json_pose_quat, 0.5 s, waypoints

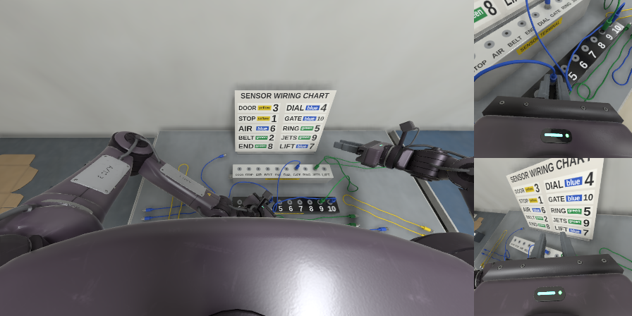R 439 -369 246, 66 56 -51, 44 -83 -34, 28. L 282 -133 64, 46 -54 -70, -77 -64 0, 12. Base. Head 0 60. Camera 120 -4 708, 50 0 -87, 0 -100 0
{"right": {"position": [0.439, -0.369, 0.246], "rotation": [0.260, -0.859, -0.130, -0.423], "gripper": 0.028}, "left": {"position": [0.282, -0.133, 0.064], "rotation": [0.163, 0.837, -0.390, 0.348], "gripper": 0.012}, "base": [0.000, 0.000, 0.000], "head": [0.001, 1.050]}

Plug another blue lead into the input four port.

{"right": {"rotation": [0.259, -0.859, -0.130, -0.422]}, "left": {"position": [0.282, -0.132, 0.063], "rotation": [0.162, 0.837, -0.390, 0.347], "gripper": 0.031}, "head": [-0.001, 1.050]}
